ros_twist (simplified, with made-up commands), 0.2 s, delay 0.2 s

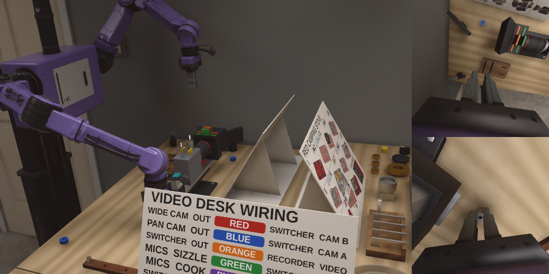R 592 -267 32, -1 0 -100, 77 -64 0, 18. L 500 250 322, 0 0 -100, 1 -100 0, 15. Base. Camera 1199 -1226 755, -38 85 -37, 92 38 -8

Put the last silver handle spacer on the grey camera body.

right_twist: {linear: {x: -0.001, y: 0.005, z: 0.167}, angular: {x: 0.00, y: 0.00, z: 0.00}}
right_gripper: {position: 0.001}
left_twist: {linear: {x: 0.000, y: 0.000, z: 0.000}, angular: {x: 0.00, y: 0.00, z: 0.00}}
left_gripper: {position: 0.015}
cmd_vel: {linear: {x: 0.000, y: 0.000}, angular: {z: 0.00}}
